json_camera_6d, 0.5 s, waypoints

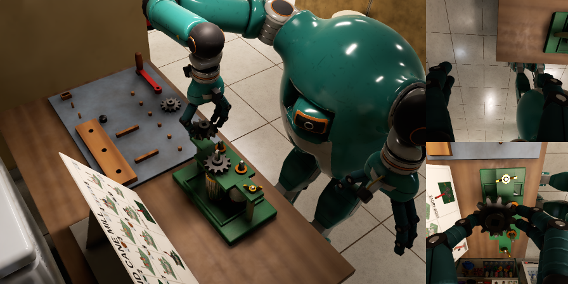R -19 -40 983, -3 69 72, 80 -42 43, 55, tips 0 -37 145, 12 35 147, -12 35 147. L 286 131 740, -2 69 72, -57 -60 56, 126, tips 0 75 145, 12 -74 147, -12 -74 147. Base. Camera 928, 2 -69 -73
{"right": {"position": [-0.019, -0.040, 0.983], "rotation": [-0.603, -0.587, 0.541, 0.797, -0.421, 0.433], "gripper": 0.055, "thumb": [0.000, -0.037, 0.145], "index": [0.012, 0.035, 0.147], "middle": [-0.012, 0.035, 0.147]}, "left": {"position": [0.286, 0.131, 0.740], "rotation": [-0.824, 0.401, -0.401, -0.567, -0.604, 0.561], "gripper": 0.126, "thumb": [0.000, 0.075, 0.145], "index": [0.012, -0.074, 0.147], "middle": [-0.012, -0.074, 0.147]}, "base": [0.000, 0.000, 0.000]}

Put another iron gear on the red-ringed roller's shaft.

{"right": {"position": [0.070, 0.019, 0.964], "rotation": [-0.763, -0.475, 0.438, 0.646, -0.543, 0.536], "gripper": 0.040, "thumb": [0.000, -0.016, 0.141], "index": [0.012, 0.019, 0.144], "middle": [-0.012, 0.019, 0.144]}, "left": {"position": [0.286, 0.131, 0.740], "rotation": [-0.824, 0.395, -0.406, -0.566, -0.603, 0.562], "gripper": 0.126, "thumb": [0.000, 0.075, 0.145], "index": [0.012, -0.074, 0.147], "middle": [-0.012, -0.074, 0.147]}, "base": [0.000, 0.000, 0.000]}
